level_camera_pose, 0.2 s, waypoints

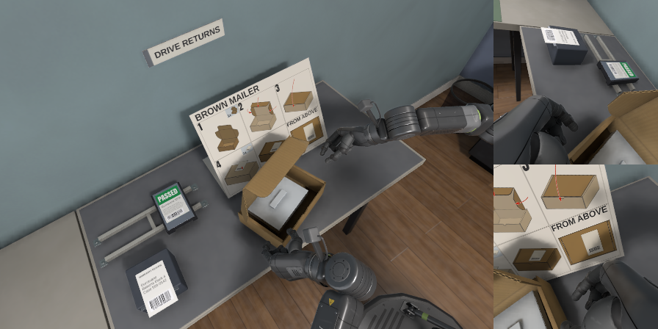R 179 701 499, -68 63 -38, -12 41 91, 17, tips 15 25 124, 16 69 125, 6 43 73, -10 40 66, -21 39 59. L 22 696 246, -12 59 80, 87 -32 37, 31, tips 15 -15 124, 15 -79 126, 6 -44 74, -10 -41 66, -21 -39 59. Base. Camera 1644, -7 82 56, 100 8 0
R545675375432563462488541591017t500500500i500500500m500500500r500500500l500500500 L506674312488559580587468537031t500500500i500500500m500500500r500500500l500500500 B500500500

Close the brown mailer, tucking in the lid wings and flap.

R545672380433562460465521591025t500495501i499505500m500500501r500499500l500499500 L503669311496558582581454536036t501502500i500498500
